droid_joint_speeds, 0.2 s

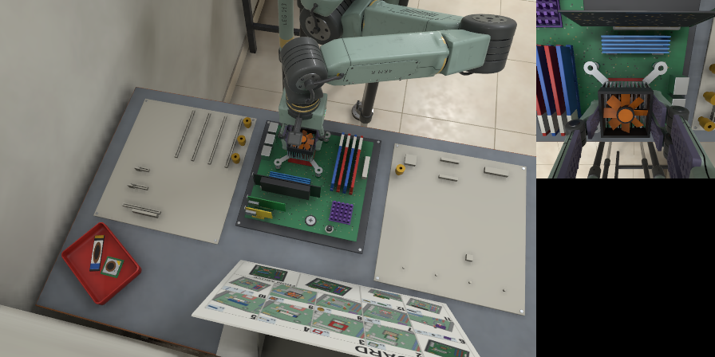R joints -70 107 63 128 60 100 -64, 550 5 867, 0 0 -100, 0 -100 0, 55. Torso joints 497. Base. Camera 1014 102 1681, -40 -16 -90, -24 97 -7

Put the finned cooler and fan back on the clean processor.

[0.00, -0.01, 0.01, 0.01, 0.01, -0.01, 0.00, 0.62, 0.000, 0.000, 0.000, 0.00]
